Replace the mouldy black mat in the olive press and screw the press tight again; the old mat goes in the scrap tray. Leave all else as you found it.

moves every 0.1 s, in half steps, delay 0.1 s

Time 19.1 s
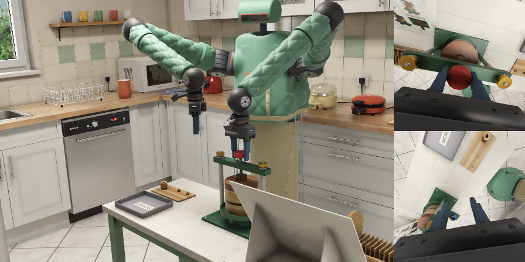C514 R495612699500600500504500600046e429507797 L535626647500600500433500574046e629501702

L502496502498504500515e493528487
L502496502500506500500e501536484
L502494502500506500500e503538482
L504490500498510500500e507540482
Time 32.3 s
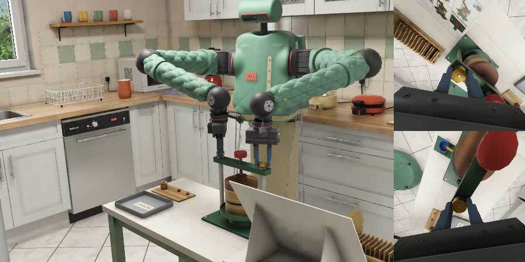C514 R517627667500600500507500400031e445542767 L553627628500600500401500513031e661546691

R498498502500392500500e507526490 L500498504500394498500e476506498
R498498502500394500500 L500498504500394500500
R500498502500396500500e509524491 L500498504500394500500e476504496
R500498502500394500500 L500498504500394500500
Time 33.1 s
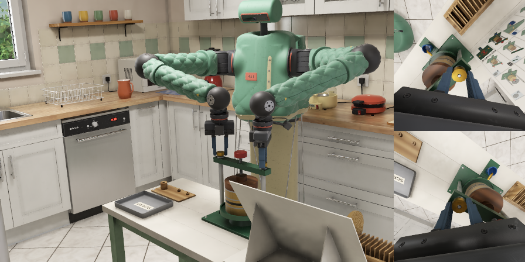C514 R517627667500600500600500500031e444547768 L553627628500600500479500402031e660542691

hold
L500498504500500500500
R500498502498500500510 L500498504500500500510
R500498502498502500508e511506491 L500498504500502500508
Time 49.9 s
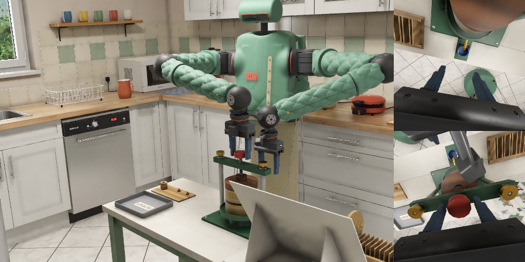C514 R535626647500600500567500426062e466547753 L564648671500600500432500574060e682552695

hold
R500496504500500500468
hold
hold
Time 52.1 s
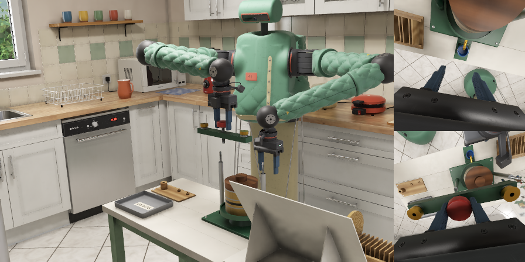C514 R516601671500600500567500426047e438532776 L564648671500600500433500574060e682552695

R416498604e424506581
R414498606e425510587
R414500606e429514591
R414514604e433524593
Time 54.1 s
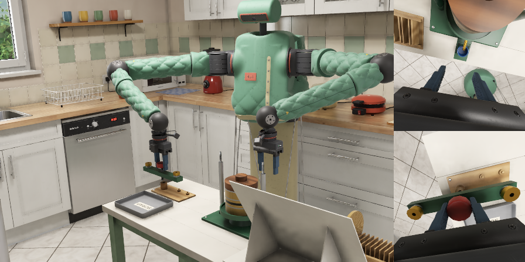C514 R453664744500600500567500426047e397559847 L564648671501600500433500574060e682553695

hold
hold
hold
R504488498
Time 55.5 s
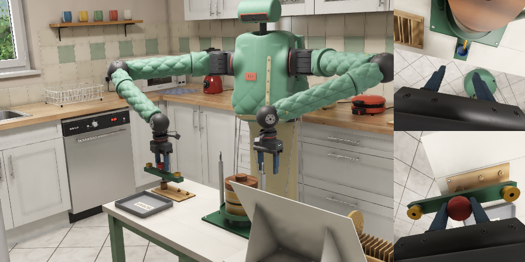C514 R454666744500600500567500426047e397560846 L564648671501600500433500574060e682553695

R502498500
R502498500
R504498502
R504498502
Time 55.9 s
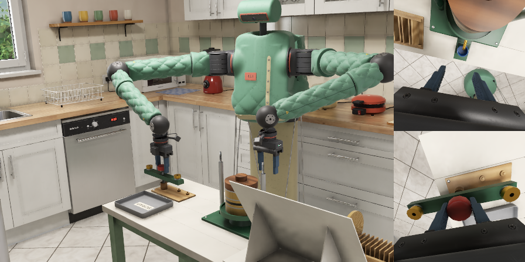C514 R454668744500600500567500426047e397561845 L564648671501600500433500574060e682553695

R502498500
R502500500
R502500500
R502500502
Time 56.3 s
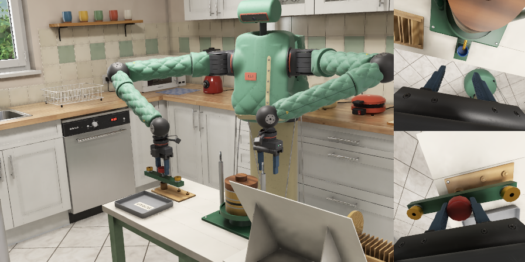C514 R454671744500600500567500426047e397562845 L564648671501600500433500574060e682553695

R502498502
R502498502
R502498500
hold
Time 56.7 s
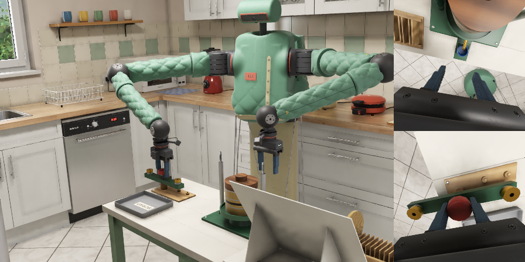C514 R454673744500600500567500426047e397563844 L564648671501600500433500574060e682553695

R502488502
hold
hold
hold
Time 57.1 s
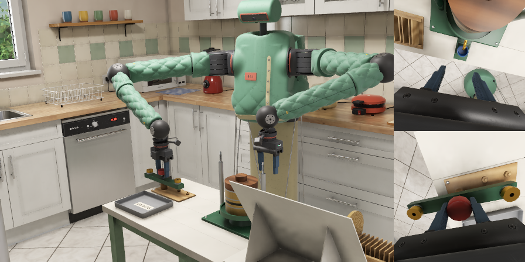C514 R454673744500600500567500426047e397563844 L564648671501600500433500574060e682553695

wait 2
R502496500500500500517
R502492498 L504498502
R500468500
R502438494
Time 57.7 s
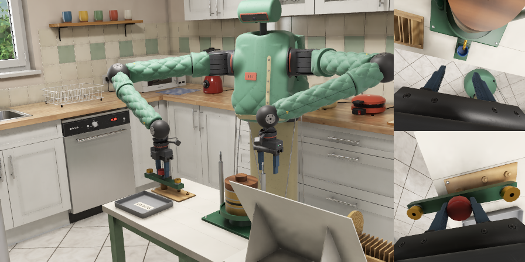C514 R454672744500600500567500426061e397562845 L564648671500600500433500574060e682553695

R510424467
R523426433e513476431
R532440394e528480390
R538464370502500498500e540494367
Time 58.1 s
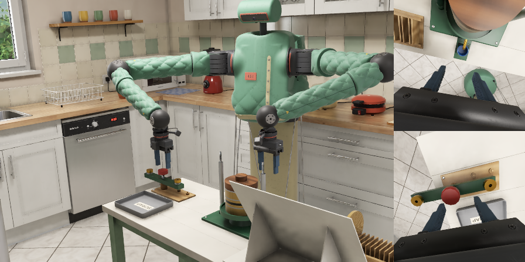C514 R456658736500600500567500426064e398558840 L564648671501600500432500574060e682553695

R540474363e550502359
R540476369500500498497e556504368
R540474367500498498500e564506368
R540472365e572510369
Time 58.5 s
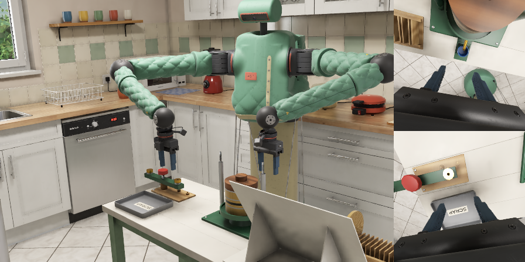C514 R465651703502600502567500426064e411556807 L564648671501600500433500574060e682553695

R540476369500500500500e577514377
R544480371502500498500e587516376
R556486372502500496500e599524377
R565494376502500494500e609536380 L498500500498500502500
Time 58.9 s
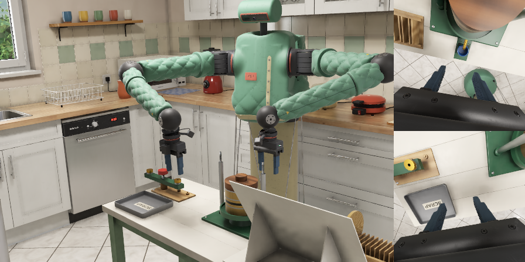C514 R475646673504600504568500426061e429557782 L564648671500600500433500574060e682553695

R579504383504500494500e623544383 L486514493493500508500
R588508390507500492500e639550384 L473530486489500513500
R596516399507500492500e650554393 L465540481485500517500
R597520409507500490500e662568400 L461544479483500519500
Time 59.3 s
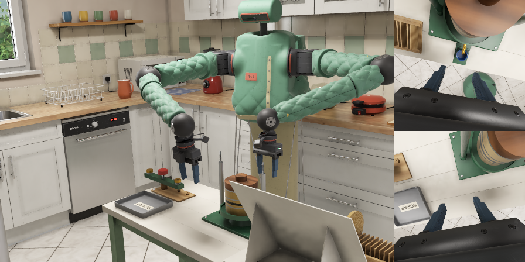C514 R490647650509599509568500426061e447562764 L561652669495600496433500574060e682555695

R596530427507500490500e667574414 L459542479481500519500
R592540443507500490500e676578425 L457542479483500519500
R572546477507500490500 L460530477489500513500
R553554510507502492500 L466522477494500506500
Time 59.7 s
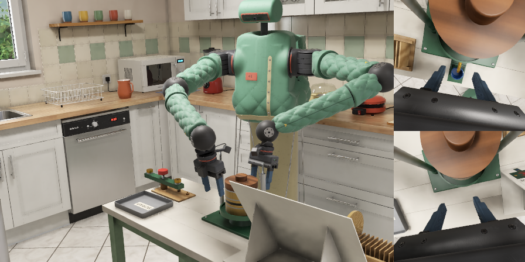C514 R515655631517597516568500426061e482577746 L552663662481597483433500574060e678563694

R532548524504502494500 L475508488
R522538526502500496500 L490500499
R513520517502500498500
R505504508 L502496502
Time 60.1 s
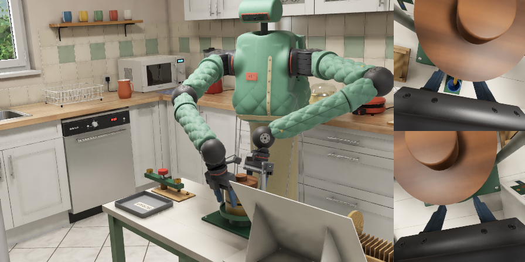C514 R522665635521596519567500426061e484583747 L548665659479596481432500574060e675565693

L502498502500500502500
R498498504 L500498502
hold
hold
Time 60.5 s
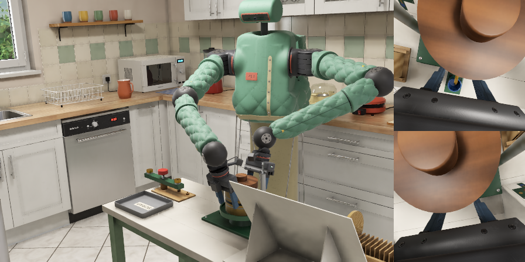C514 R522666635521596520567500426061e484583747 L549665659478596481432500574060e676565694

hold
L498496504
L498496504
hold
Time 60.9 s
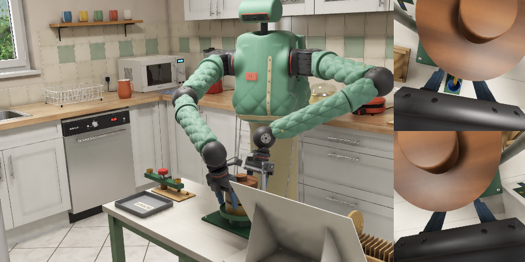C514 R522666635521596520567500426061e484583747 L548665659478596481433500574060e675565693

hold
R505496510 L494498500
R511496515 L488498493
R515496517498500498500 L483496489
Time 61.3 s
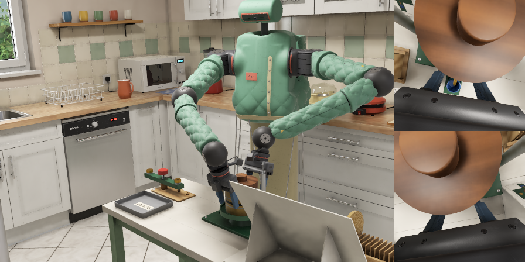C514 R523666636521596520567501426061e483583747 L547666659478596481433500574060e674565693

R519496519 L481496487
R519496515 L483494491
R519494513502498498500 L485492491
R519476511 L487474491e484498497
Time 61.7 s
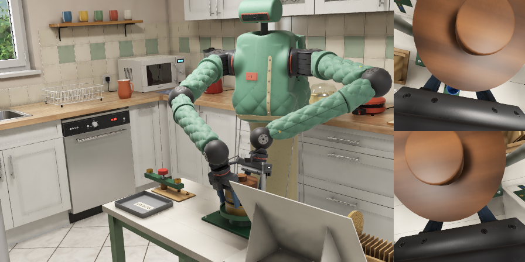C514 R524666637520596518567500426061e480583748 L546666657480596482432500573061e672565693

R517454511 L486452493e490486497
R515432513 L486428495e494476498
R513426513e521478487 L486420495e494478496
R515422511e525474486 L488416495e496476500
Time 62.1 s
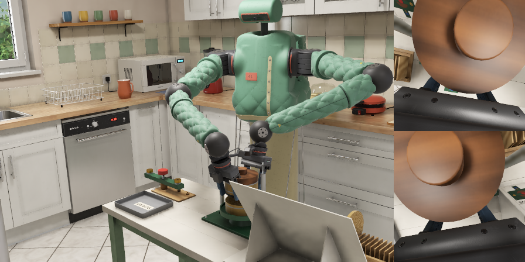C514 R524657637520596518567500426061e477579749 L546657657481597482432500574062e673561693

R515426509e527480488 L488422495
R515440509e529490488 L488436495
R515454509 L488450493
R515474509 L488466493496502504500
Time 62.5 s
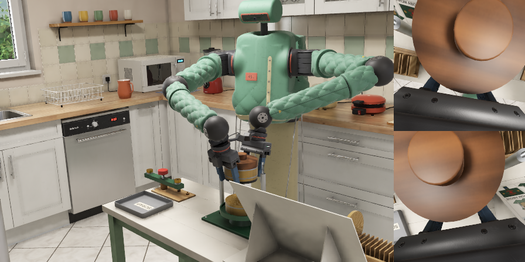C514 R524642638520596518568500426062e474570749 L546643657480596482432500573062e676554693

hold
R515494511
hold
R515488511 L488484497
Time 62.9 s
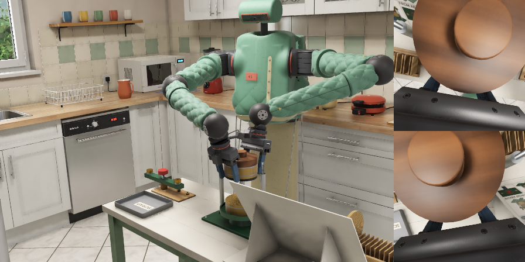C514 R524642637520596518567500426062e474570749 L546642657480596482432500574062e676553693

R517468513 L490460497
R517444513 L490434499
R515418513e527476486 L488408497e490472499
R511400515502502496500e519464489 L484394499496502504500e488466499
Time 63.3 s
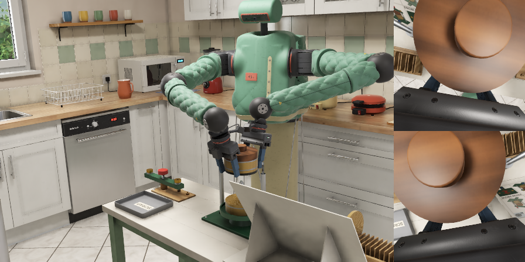C514 R524632638520596518567500426062e472565749 L546632657481596482432500574062e677548694

R486398527502512496500e488464505 L466392503496514504500e476468496
R457412545502526496500e450474526 L441408512498526504500e453478491
R423446563502538496500e418488548 L414440520498538504500e431494485
R408480574500544496500e403504563 L398476525498546502500e415512482
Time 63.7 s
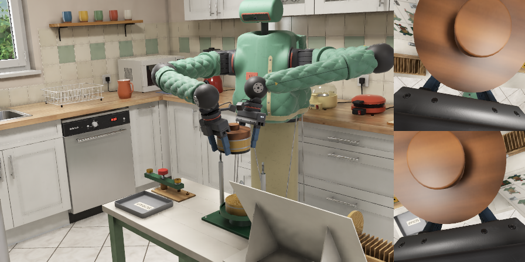C514 R512616645523596514553500415063e456555758 L537615660478597486446500584062e671541693

R402494577500548498500e402510573 L390492526498550502500e403522481
R410494578502548498500e416508574 L392492526500550504500e399528483
R418494578502546496500e420508574 L392492528500550504500e393530486
R420494578500546496500e426508579 L390492530498548504500e384528490
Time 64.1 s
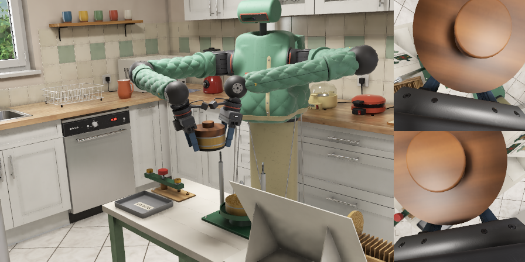C514 R487617660525597504518500402063e431554779 L516616665476597496481500598063e654544690

R418492578500548498500e430506581 L383492534498548504500e378528495
R418494578500548498500e440508580 L379494535500550504500e368536498
R420498574500546496500e448510578 L377498535500548504500e365540504
R425502571500546496500e454512575 L377504537500548504500e363538512
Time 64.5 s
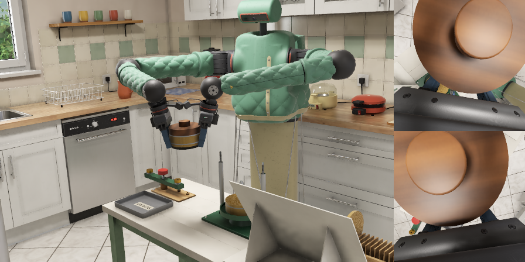C514 R465618676523597495481499402063e414553801 L494616671478597505518500598063e631547690

R427514571500546498500e458516575 L375518541500548504500e356548520
R433528567500542498500e467522570 L380532545500544504500e358554526
R439548564500536498500e474528558 L388550548500538504500e361558532
R448562556500530498500e479536547 L398566551500532502500e367564540
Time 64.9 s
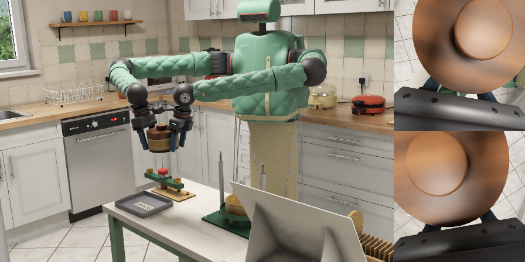C514 R447624691520597489453500412063e406554817 L473623676482598511547499588063e611552692

R454572549500526498500e485538535 L408576549500528504500e377572543
R458582547498524500500e490540529 L412584550500524504500e380576549
R465584540498520500500e494544522 L422588548500520504500e392578552
R469588534498516498500e497546512 L430590547500518504500e398578557
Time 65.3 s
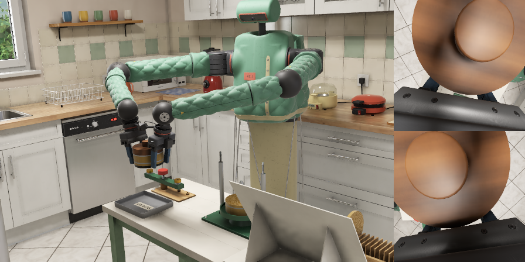C514 R432643703515598487436499423064e400560831 L455642683486598513564499577063e590564699

R482598525498512498500e504550496 L445602540500514504500e406584557
R495598512498508498500e509552481 L462602531502508504500e426584555
R508594501e514552467 L476596524502504504500e440580550
R515578493e515548463 L487582519e453570545
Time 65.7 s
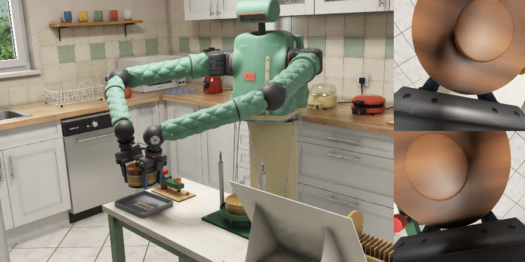C514 R426667709514598486429500430064e400568836 L446666688488598514571498571063e576578708

R517552489 L491558517e459556539
R517532491 L491536519
R517510491 L491514519
R517496491
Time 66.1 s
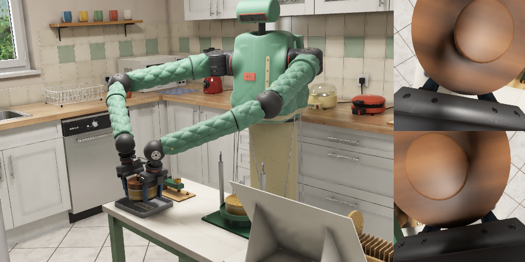C514 R425680709513598486429500430064e401574833 L446679688488598514571499571063e573586711

hold
hold
R513500487500498498500 L487506515500500502500
R511512487502498500500 L485520515498500500500
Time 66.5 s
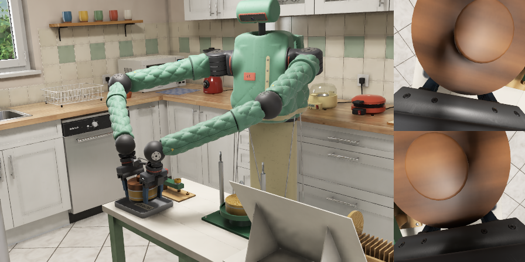C514 R425680709513598486429500430064e401574833 L446679688488598513571499571063e572587711

R511520489502500502500 L485526515498500500500
R513522489502500502500 L487526517498500500500
R517518489500498500500 L491520517498500500500
R517512489500498500500 L491514519498500500500
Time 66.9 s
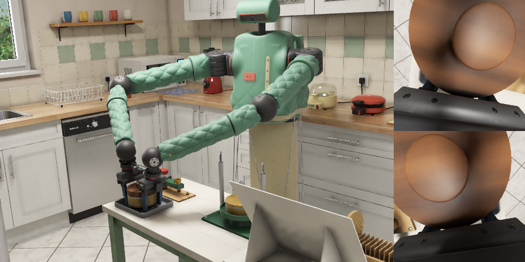C514 R424687709510599490429500430064e402577829 L446687687491599510571499571063e568591715

R517500491 L491502519
R517492491498498498510 L491494517502500504510
R510490497 L495492512
R502490504498500498503 L504492502
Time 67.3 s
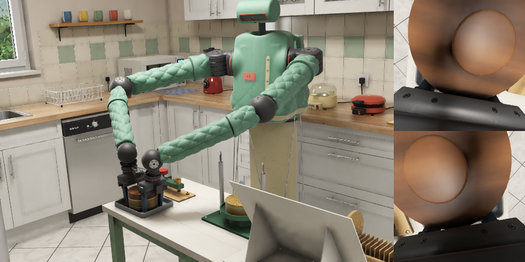C514 R425689709509599491429500429068e403578828 L446689688492599509571500570074e567592716

R493492512498500498500 L513492493
R487496517e500506500 L519494487e487510511
R491496509 L513496493500500500493
hold
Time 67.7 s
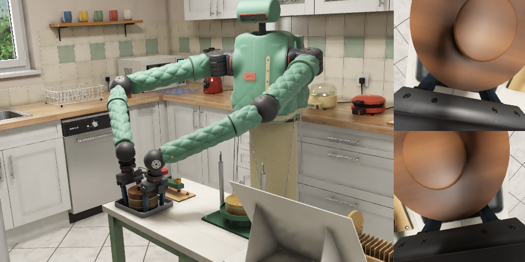C514 R423688711510599490429500429066e402577830 L448688686491599510571500571073e569591715

hold
hold
hold
hold
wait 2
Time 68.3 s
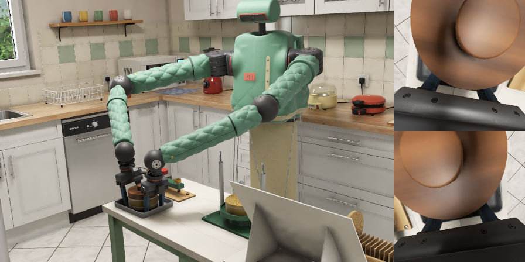C514 R423688711510599490429500429066e402577830 L448688686491599510571500571066e569591715

R502494504
L502496502
hold
hold
hold
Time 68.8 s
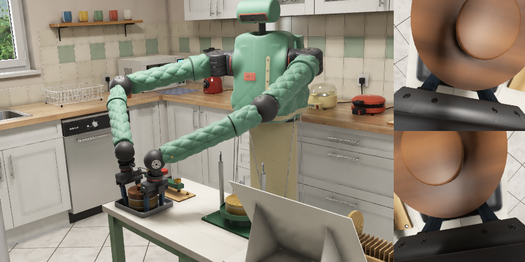C514 R423688711510599490429500429066e402577831 L448688686491599510571500571066e569591715

R504492502496500498497 L504468500
R504488502494500496494 L506436500
R502486502494500494500 L512400501500498500500e507456486
R502486500494500494500 L522378506500496500500e520440475
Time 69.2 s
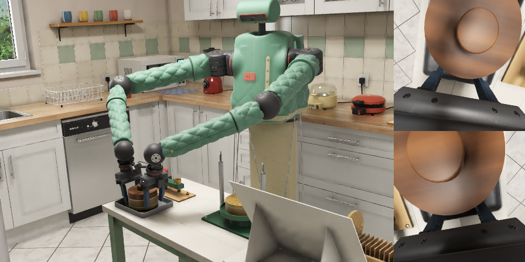C514 R423687711513598487430500429060e401577833 L449676686491599510570500571066e573584710

L540360507498490500500e541426463
R502494502498500500500 L559360514498484498497e557424460
L583370516500476498500e575424457
R502496500e507510482 L603386518500470496500e587428460
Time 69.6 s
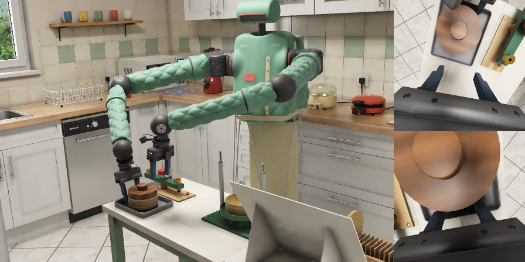C514 R423686711515598485430500429060e401577835 L461647688490599507561501579063e590564699

L623402513498464494500e601434463
L634418508498462494500e611448468
L641434496500460494500e616458474
L647444487500458494497e618458483
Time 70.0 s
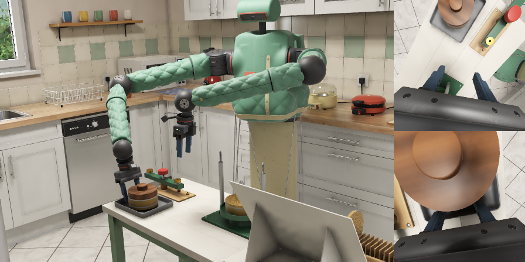C514 R423686711515598485430500429060e401577834 L489629690492600502536501593063e618548691

L650458477500458494500e617468489
L651460467500458494500e627478493
L650470457500458494500e624488499
L648478447500460496496e618492507
